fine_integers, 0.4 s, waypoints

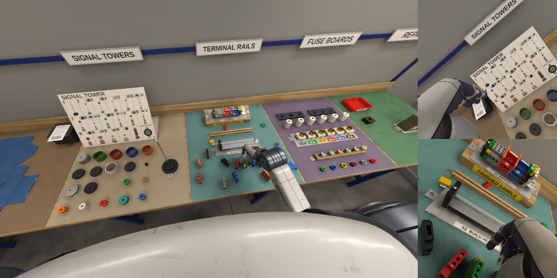R 418 -242 72, 0 7 -100, 100 -6 0, 39, tips 15 10 124, 15 84 125, 6 44 75, -10 40 66, -21 39 59. L 378 506 522, 0 0 -100, -100 0 0, 96, tips 15 12 123, 21 -106 124, 4 -106 125, -13 -107 122, -28 -104 102. Base. Head -9 54. Camera 122 -11 703, 58 -9 -81, -15 -99 0
41825,-24160,7219,-22468,-21201,-756,3933,1460,953,12424,1492,8396,12500,604,4376,7452,-980,4014,6585,-2147,3894,5949,37810,50552,52194,-22201,22224,6,9600,1502,1197,12309,2112,-10565,12424,398,-10619,12530,-1256,-10691,12154,-2815,-10436,10223,0,0,0,-1488,9498

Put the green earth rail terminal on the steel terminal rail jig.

41733,-24174,3535,-22472,-21203,-776,3957,1464,938,12424,1485,8418,12500,606,4378,7463,-984,4018,6595,-2125,3894,5955,37810,50577,52182,-22208,22220,0,9600,1502,1197,12309,2112,-10565,12424,398,-10619,12530,-1256,-10691,12154,-2815,-10436,10223,0,-6,1,-1464,9497
